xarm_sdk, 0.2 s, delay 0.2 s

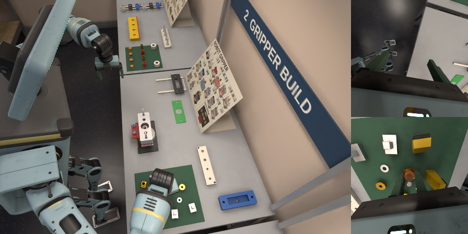R 385 -359 23, 1 -1 -100, -100 8 -1, 26. L 358 304 129, 0 0 -100, 97 -25 0, 102. Base. Camera 300 -596 971, 26 51 -82, 91 -41 3
right.set_servo_cartesian([384.9, -359.2, 22.6, -179.4, -0.3, -94.4])
right.set_gripper_position(198)
left.set_servo_cartesian([358.0, 303.8, 128.8, 179.8, 0.0, 75.6])
left.set_gripper_position(786)
base.move(0.0, 0.0, 0.0)

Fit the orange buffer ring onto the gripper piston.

right.set_servo_cartesian([384.8, -359.1, 21.2, -179.5, -0.1, -94.1])
right.set_gripper_position(314)
left.set_servo_cartesian([357.9, 304.0, 128.9, 179.8, 0.0, 75.6])
